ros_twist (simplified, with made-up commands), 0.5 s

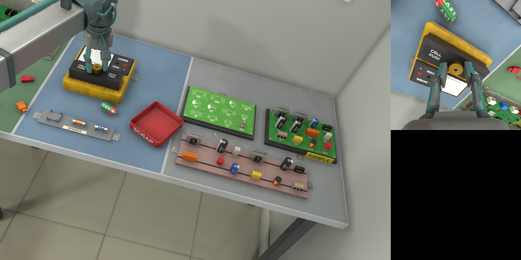R 891 -255 96, 0 0 -100, -54 84 0, 34. Camera 56 -510 895, 66 -7 -75, 16 -96 23

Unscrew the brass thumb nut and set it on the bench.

twist: {linear: {x: 0.000, y: 0.000, z: 0.000}, angular: {x: 0.00, y: 0.00, z: -1.99}}
gripper: {position: 0.034}
